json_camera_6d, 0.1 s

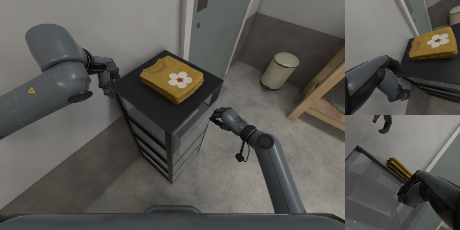R 177 19 669, -39 -1 92, -45 -87 -21, 0, tips 16 42 124, 24 53 125, 6 51 124, -13 52 121. L -195 -92 507, 1 58 82, 0 82 -58, 47, tips 17 -15 124, 26 -78 124, 6 -79 125, -15 -78 121. Base. Head 0 55. Camera 1404, 0 -57 -82
{"right": {"position": [0.177, 0.019, 0.669], "rotation": [-0.801, 0.496, -0.334, -0.452, -0.868, -0.206], "gripper": 0.000, "thumb": [0.016, 0.042, 0.124], "index": [0.024, 0.053, 0.125], "middle": [0.006, 0.051, 0.124], "ring": [-0.013, 0.052, 0.121]}, "left": {"position": [-0.195, -0.092, 0.507], "rotation": [1.000, -0.010, -0.010, 0.002, 0.816, -0.578], "gripper": 0.047, "thumb": [0.017, -0.015, 0.124], "index": [0.026, -0.078, 0.124], "middle": [0.006, -0.079, 0.125], "ring": [-0.015, -0.078, 0.121]}, "base": [0.000, 0.000, 0.000], "head": [0.001, 0.959]}

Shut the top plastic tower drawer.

{"right": {"position": [0.175, 0.018, 0.671], "rotation": [-0.801, 0.497, -0.334, -0.453, -0.868, -0.205], "gripper": 0.000, "thumb": [0.016, 0.045, 0.123], "index": [0.024, 0.050, 0.124], "middle": [0.006, 0.051, 0.124], "ring": [-0.014, 0.052, 0.121]}, "left": {"position": [-0.195, -0.092, 0.508], "rotation": [1.000, -0.010, -0.010, 0.002, 0.816, -0.578], "gripper": 0.047, "thumb": [0.017, -0.015, 0.124], "index": [0.026, -0.078, 0.124], "middle": [0.006, -0.079, 0.124], "ring": [-0.015, -0.078, 0.121]}, "base": [0.000, 0.000, 0.000], "head": [0.003, 0.959]}
